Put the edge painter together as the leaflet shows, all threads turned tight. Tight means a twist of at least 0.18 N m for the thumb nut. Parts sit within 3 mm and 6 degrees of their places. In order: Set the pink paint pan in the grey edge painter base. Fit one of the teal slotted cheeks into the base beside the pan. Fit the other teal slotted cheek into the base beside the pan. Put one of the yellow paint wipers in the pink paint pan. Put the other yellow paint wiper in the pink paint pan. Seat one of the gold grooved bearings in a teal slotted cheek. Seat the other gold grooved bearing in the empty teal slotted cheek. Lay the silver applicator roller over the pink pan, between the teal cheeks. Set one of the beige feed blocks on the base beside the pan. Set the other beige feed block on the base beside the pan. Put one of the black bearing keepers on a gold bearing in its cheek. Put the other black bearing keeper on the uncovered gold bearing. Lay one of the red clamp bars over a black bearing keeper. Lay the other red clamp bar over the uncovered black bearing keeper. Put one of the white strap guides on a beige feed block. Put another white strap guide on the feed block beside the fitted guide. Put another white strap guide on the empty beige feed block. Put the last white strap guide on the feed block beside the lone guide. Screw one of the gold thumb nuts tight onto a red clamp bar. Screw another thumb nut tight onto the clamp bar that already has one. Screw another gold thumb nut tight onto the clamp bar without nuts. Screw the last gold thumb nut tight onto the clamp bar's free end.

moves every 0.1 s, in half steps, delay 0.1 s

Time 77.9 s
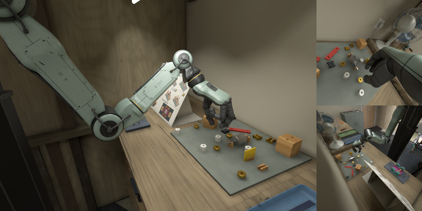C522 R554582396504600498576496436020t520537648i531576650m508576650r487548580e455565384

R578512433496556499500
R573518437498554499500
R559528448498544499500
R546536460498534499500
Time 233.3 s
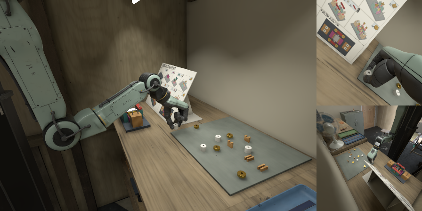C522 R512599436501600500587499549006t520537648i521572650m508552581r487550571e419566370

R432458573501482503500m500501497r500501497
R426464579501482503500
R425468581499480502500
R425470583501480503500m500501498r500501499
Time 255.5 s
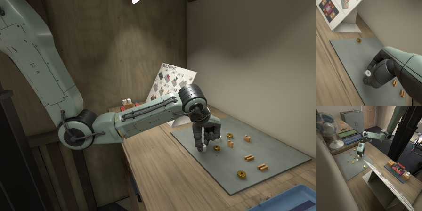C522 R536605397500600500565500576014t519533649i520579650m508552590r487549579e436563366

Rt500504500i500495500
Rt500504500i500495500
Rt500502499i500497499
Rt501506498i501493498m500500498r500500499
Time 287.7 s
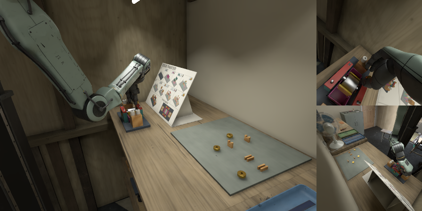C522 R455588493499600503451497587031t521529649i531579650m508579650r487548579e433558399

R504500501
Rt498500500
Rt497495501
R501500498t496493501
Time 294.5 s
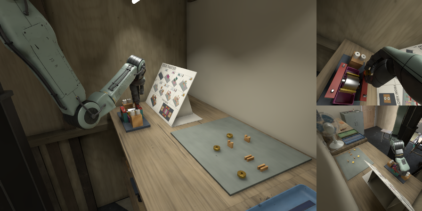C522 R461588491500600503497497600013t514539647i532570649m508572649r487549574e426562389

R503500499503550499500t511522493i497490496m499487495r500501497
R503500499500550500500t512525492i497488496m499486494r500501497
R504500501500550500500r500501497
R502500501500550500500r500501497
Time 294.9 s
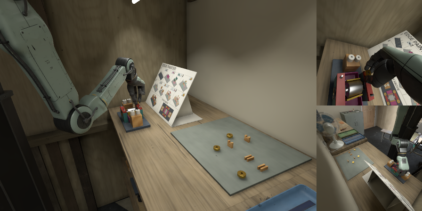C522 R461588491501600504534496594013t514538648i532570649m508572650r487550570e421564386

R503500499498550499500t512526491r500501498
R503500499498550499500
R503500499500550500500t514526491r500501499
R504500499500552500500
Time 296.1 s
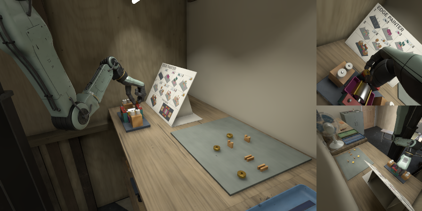C522 R462588490503600502584496555011t516539648i532572650m507566648r486552567e418563391

hold
R500500500500500500500
Rt515526490i496482492
hold
hold
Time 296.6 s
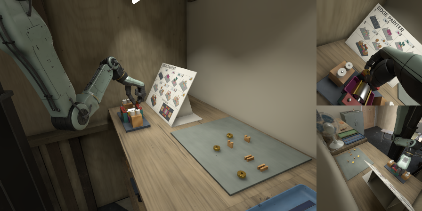C522 R462588490503600502583496555011t517539648i532573650m507566648r486552567e418563390

Rt513524492i496482493m500496498
R499500504t507512497i497491497m500498499
R498502506t500499500i499500500m500501500
R498502508500502500500i500501500
Rt501500500m500501500
Rt502500500i500501500m500502500
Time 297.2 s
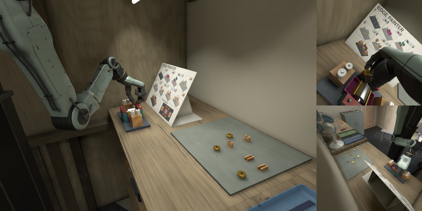C522 R462588490503600502584496554014t515537648i532574650m507566647r486552567e418563391

Rt502500500i500502500m500502500
Rt503496500i500505500m500507501r500499501
Rt504492500i499508500m501515502r500498506
Rt505488500i499510500m501521501
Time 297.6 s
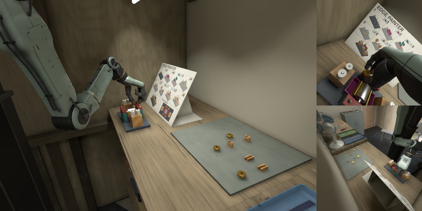C522 R462588491503600502584496554022t517533648i532577650m507572648r486551568e418563391

Rt502492500i499507500m501513501r500499506
Rt500498500m500504500r500499506
Rm500498501r500499506
hold
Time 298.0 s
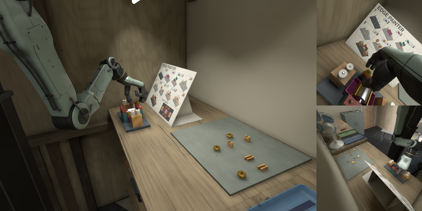C522 R462588491503600502584496554042t520525648i531586650m508587649r487549576e418563391

Rr500500502
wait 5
R500498500
R500490500
R500476500
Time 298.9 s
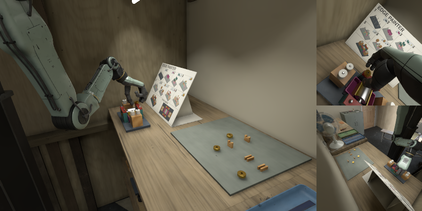C522 R462588491503600502584496554041t519526648i531586650m508586650r487549579e418563392

R507468490500502500500
R518466476499504502500
R534472452497506501500
R553482427498508499500
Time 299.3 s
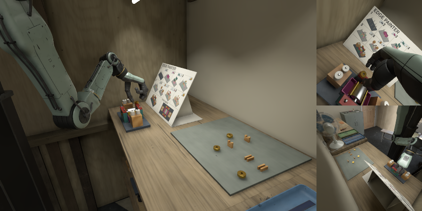C522 R465581487503600502585496553041t519526648i531586650m508586650r487549579e419563391

R564494413500508500500
R567502408499510502500
R568504406499510502500
R568508406498510499500
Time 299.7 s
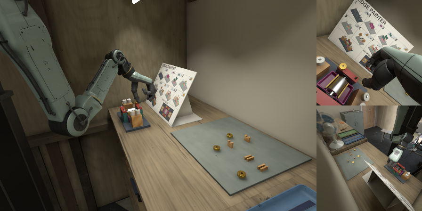C522 R479580468502600502588497547041t519526648i531586650m508586650r487549579e420565380

R568510406498510499500
R568510406498512499500
R568510406498512499500
R569508409498510499500
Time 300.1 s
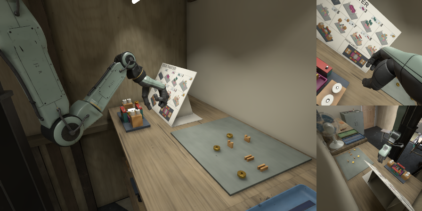C522 R494582447501600501592498540041t519526648i531586650m508586650r487549579e418566371

R569510409498510499500
R567510408499510497500
R568510406499512497500
R568510406498512499500
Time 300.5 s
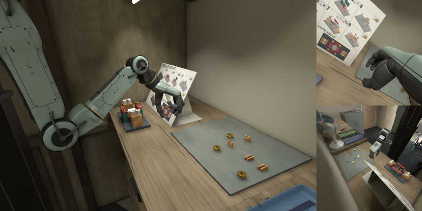C522 R509584427501600501594498533041t519526648i531586650m508586650r487549579e418566368

R568510406498510499500
R570510407498510499500
R570510407498512499500
R569508409498512499500
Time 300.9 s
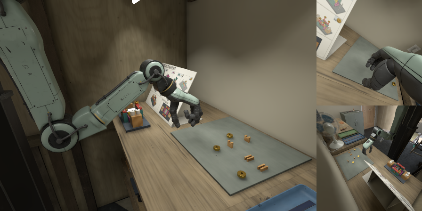C522 R524586406501600501597499525041t519526648i531586650m508586650r487549579e423566368

R569508409498510499500
R567510408498510499500
R568510406498510499500
R570512407498510499500
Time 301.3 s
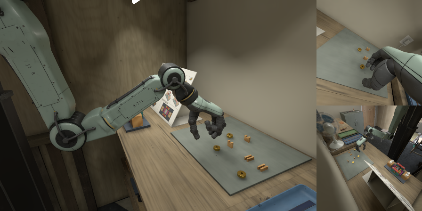C522 R539589385500600501598500518041t519526648i531586650m508586650r487549579e433564366

R567516410498510499500
R563520415498510499500
R554528429498510499500
R541534446
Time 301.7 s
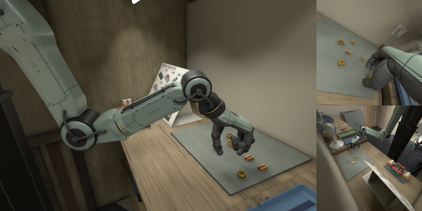C522 R554593365499600501599501510041t519526648i531586650m508586650r487549579e444561362

R524534470499504497500
R509526490
R500516500
R499508502
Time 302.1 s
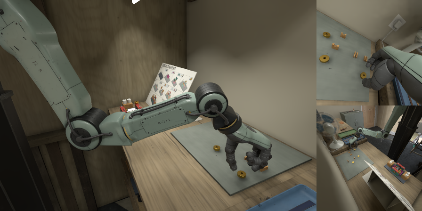C522 R558599359499600501600500508041t519526648i531586650m508586650r487549579e445561361

hold
hold
hold
hold
hold
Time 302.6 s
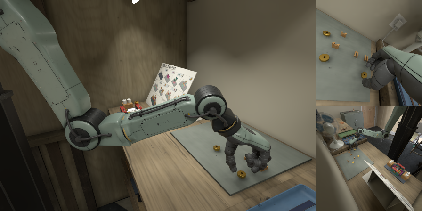C522 R558600359500600500600500508041t519526648i531586650m508586650r487549579e445561361

R499498502
R497498503
hold
R500500500
hold
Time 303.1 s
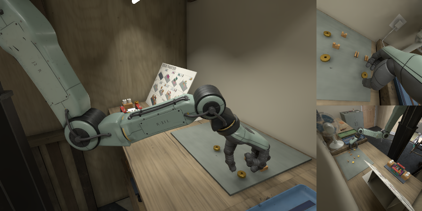C522 R558600360500600500600500508041t519526648i531586650m508586650r487549579e444561361

Rt500499501m500499500
R500504500t500503501i500496500m500496500
R499512502500502500500t500504500i500495500m500495500
R497520501500504500500t500506500i500495500m500495500
R498526499t500506500i500495500m500494500
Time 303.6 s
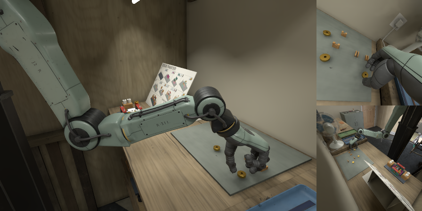C522 R558602360500600500600500506033t519529649i531581650m508581650r487549579e444561362

R500524500i500495500m500494500
R500516500t500505500i500495500m500494500
R500510500t500505500i500495500m500494500
Rt500505500i500495500m500494500
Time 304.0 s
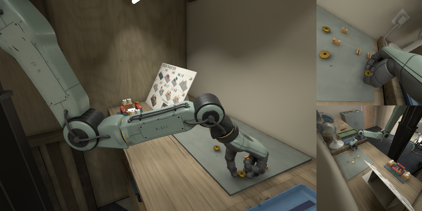C522 R558606360500600500600500506020t519535649i531575650m508574650r487549579e443561362

Rt500500499i500495500m500499500
Rt500503499i499499500m500498499
Rt501510498i499497499m500495498r500500499
R498500499t501516496i499495498m500493497r500500496
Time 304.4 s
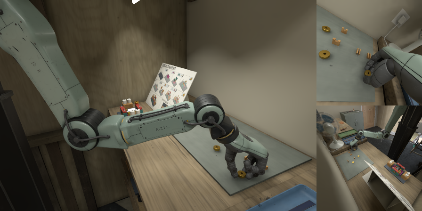C522 R558606360500600500600500506018t519535649i531573650m508572650r487549579e443561362

Rt501514496
Rt501513497r500500496
Ri499494498r500500497
R499492502r500500497
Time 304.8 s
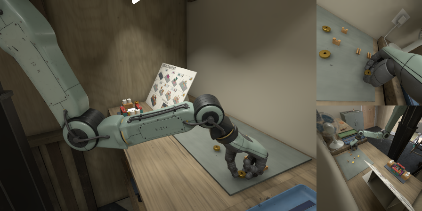C522 R558606360500600500600500506016t520537649i531573650m508572650r487549574e443561362

R499480502r500501497
R489468515500494500500
R474460536500486500500t500513496r500501497
R456460557500480500500
